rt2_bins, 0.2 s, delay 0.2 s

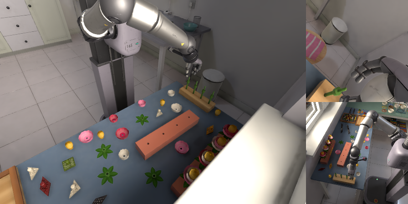R 385 163 131, 0 0 -100, 7 100 0, 35, tips 13 15 105, 20 63 105, 5 63 105, -8 34 56. Base. Camera 723 -423 549, -51 50 -70, 66 75 6

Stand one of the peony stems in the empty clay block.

0 128 128 111 128 128 128 179 128 128 128 128 128 128 128 128 128 128 128 128 128 128 128
